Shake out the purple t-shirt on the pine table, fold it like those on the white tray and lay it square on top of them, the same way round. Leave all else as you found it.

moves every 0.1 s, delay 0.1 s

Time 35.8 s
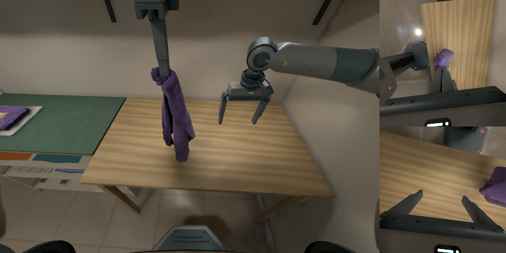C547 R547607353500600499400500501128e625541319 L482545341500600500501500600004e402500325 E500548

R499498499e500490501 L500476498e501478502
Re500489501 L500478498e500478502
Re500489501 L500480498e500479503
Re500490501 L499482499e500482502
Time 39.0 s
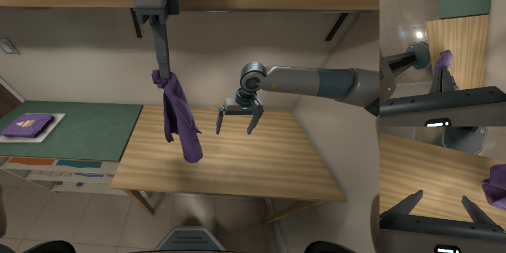C547 R547622353500600500400500501128e625548319 L482547341500600500501500600004e402501325 E500548

hold
hold
hold
hold
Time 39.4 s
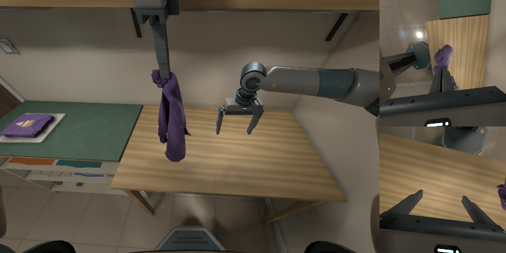C547 R547622353500600500400500501128e625548319 L482547341500600500501500600004e402501325 E500548

hold
hold
hold
hold
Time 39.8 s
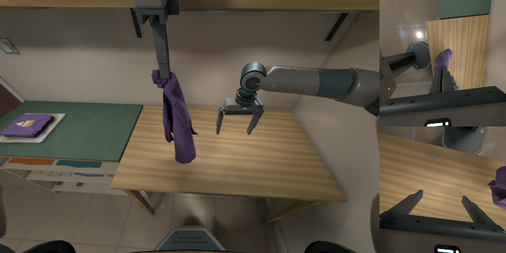C547 R547622353500600500400500501128e625548319 L482547341500600500501500600004e402501325 E500548

hold
hold
hold
hold
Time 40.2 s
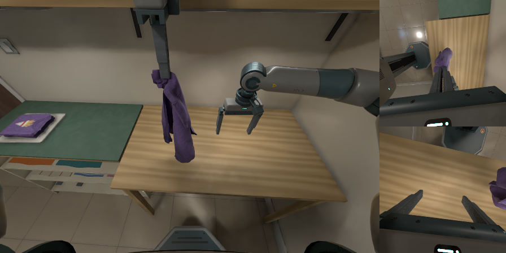C547 R547622353500600500400500501128e625548319 L482547341500600500501500600004e402501325 E500548

hold
hold
hold
hold
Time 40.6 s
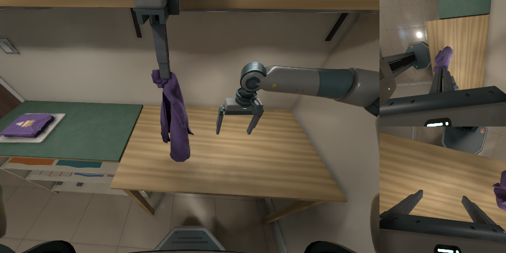C547 R547622353500600500400500501128e625548319 L482547341500600500501500600004e402501325 E500548

hold
hold
hold
hold
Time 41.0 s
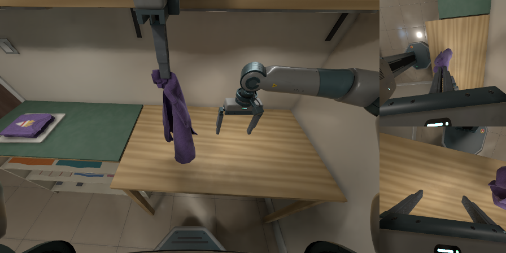C547 R547622353500600500400500501128e625548319 L482547341500600500501500600004e402501325 E500548

hold
hold
hold
hold
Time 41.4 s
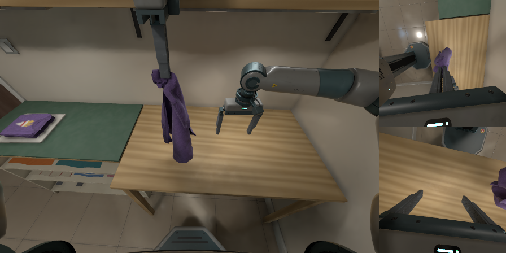C547 R547622353500600500400500501128e625548319 L482547341500600500501500600004e402501325 E500548

hold
hold
hold
hold
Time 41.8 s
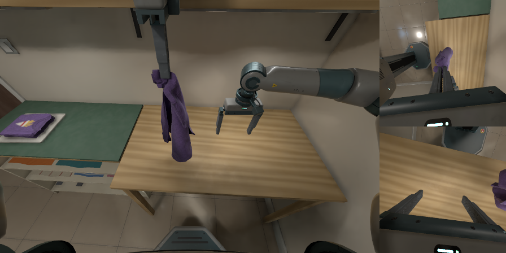C547 R547622353500600500400500501128e625548319 L482547341500600500501500600004e402501325 E500548

hold
hold
hold
hold
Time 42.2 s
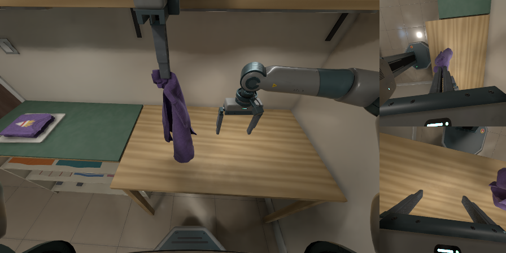C547 R547622353500600500400500501128e625548319 L482547341500600500501500600004e402501325 E500548

hold
hold
hold
hold
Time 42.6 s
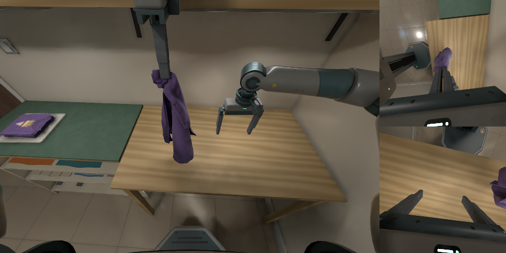C547 R547622353500600500400500501128e625548319 L482547341500600500501500600004e402501325 E500548

hold
hold
hold
hold
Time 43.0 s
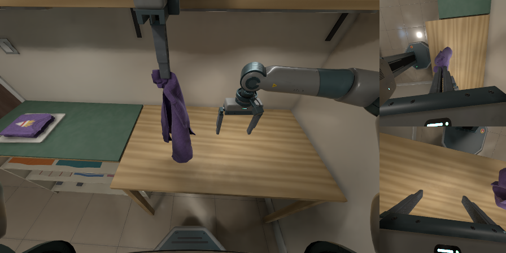C547 R547622353500600500400500501128e625548319 L482547341500600500501500600004e402501325 E500548

hold
hold
hold
hold
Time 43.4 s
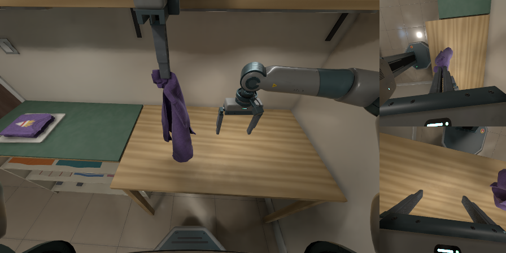C547 R547622353500600500400500501128e625548319 L482547341500600500501500600004e402501325 E500548

hold
hold
hold
hold
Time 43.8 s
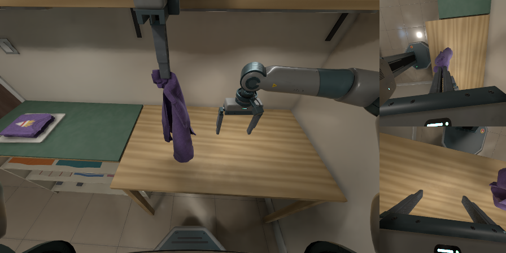C547 R547622353500600500400500501128e625548319 L482547341500600500501500600004e402501325 E500548

hold
hold
hold
hold
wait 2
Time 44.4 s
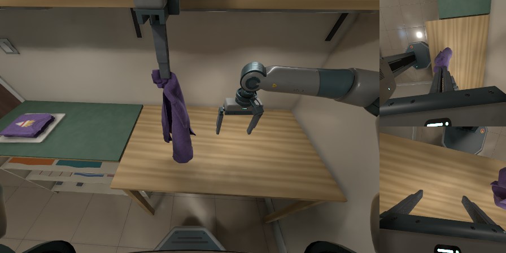C547 R547622353500600500400500501128e625548319 L482547341500600500501500600004e402501325 E500548

hold
hold
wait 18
R499498499499501501500
R498497498498502502500
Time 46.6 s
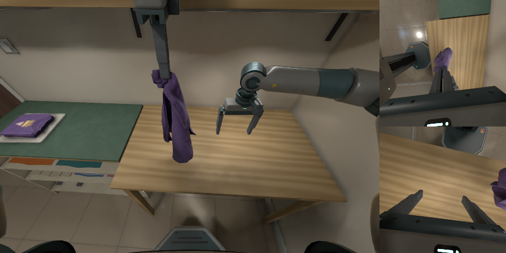C547 R547622353500600500400500501128e625548319 L482547341500600500501500600004e402501325 E500548

R497496498498504503500
R496496498497505503500
R496495498496506504497
R495494497495507505500
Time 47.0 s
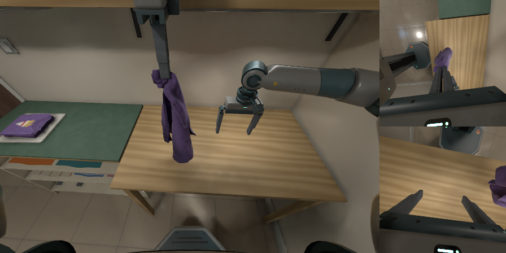C547 R546621353497600497400497506128e626549319 L482547341500600500501500600004e402501325 E500548

R494493498494509506500
R493492497493510507500
R493492497493511508500
R493491497492511509500
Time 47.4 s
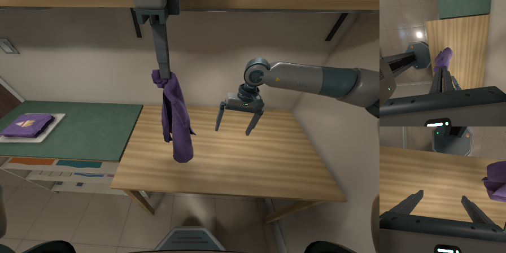C547 R545619352489599490402491516125e627550318 L482547341500600500501500600004e402501325 E500548

R492490497492512509496
R492490496491513510500
R491490496491514510500
R490489497490515511500
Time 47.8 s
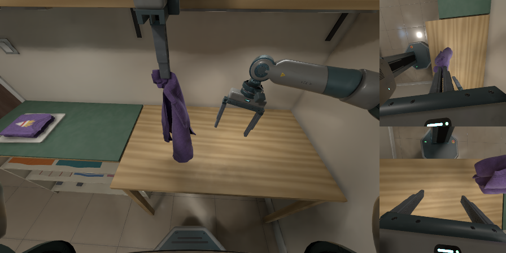C547 R542616351476596483407482531121e630552315 L482547341500600500501500600004e402501325 E500548

R490489497489515511496
R490488496489515511500
R490488496489516511500
R490488496489516512500
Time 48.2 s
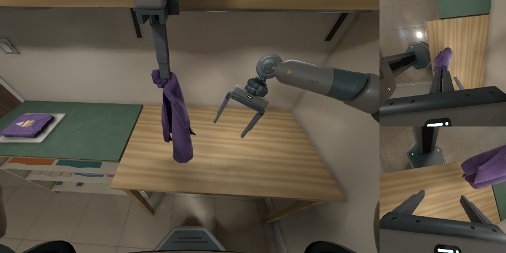C547 R539612351461589477416476550117e632554312 L482547341500600500501500600004e402501325 E500548

R489488496489516512496
R489488496489516512500e511509488
R489487496489517512500e511507488
R489487496488517513500
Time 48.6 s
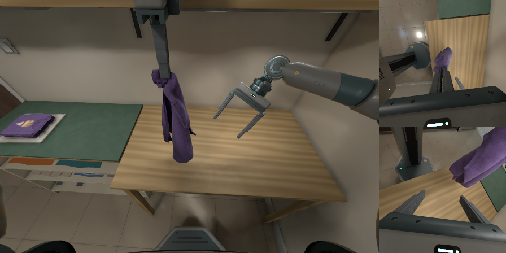C547 R536609350445580475431473567113e636557308 L482547341500600500501500600004e402501325 E500548

R489487496488517513496
R489487496488516512500
R489488496489516512500
R489488495489516512500
